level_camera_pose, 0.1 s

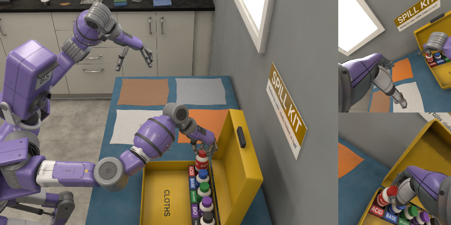R 123 894 892, -1 100 0, 100 1 -4, 26, tips 15 27 124, 24 68 125, 6 67 125, -10 43 55. L -131 625 1067, 0 100 0, -96 0 -27, 96, tips 15 12 123, 21 -106 124, 4 -106 125, -13 -107 122. Base. Camera 1838, 0 62 78, 100 0 0
R531724473499600500600501496026t500500500i500500500m500500500r500500500 L467656517500600500404500473096t500500500i500500500m500500500r500500500 B500500500

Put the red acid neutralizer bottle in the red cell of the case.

R531724473500600500600500496011t502521493i498490497m500491497
